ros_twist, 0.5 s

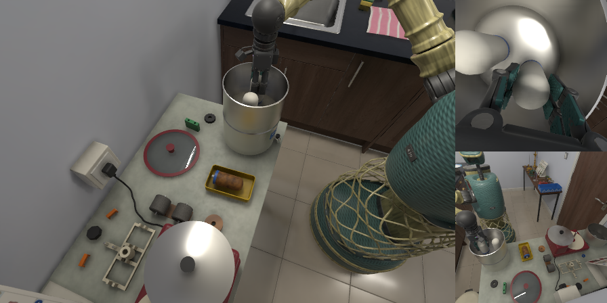R 731 -179 245, 0 0 -100, 3 -100 0, 50. Camera 784 465 805, 4 -53 -85, -100 -9 0

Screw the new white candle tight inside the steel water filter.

twist: {linear: {x: -0.001, y: -0.002, z: 0.000}, angular: {x: 0.00, y: 0.00, z: -2.08}}
gripper: {position: 0.040}
